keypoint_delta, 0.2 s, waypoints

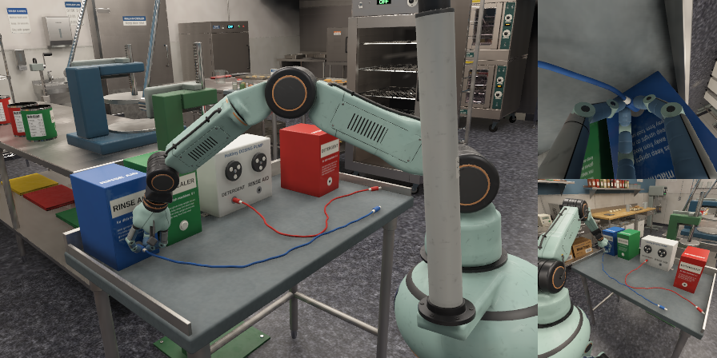R -340 521 1022, -36 88 30, -88 -43 21, 9, tips 0 -12 145, 14 10 147, -8 0 143. Base. Camera 576, -1 32 95, 100 3 0

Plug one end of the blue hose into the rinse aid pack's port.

R500501499496498500504502498t500498500i496496498m497505502 B500500500
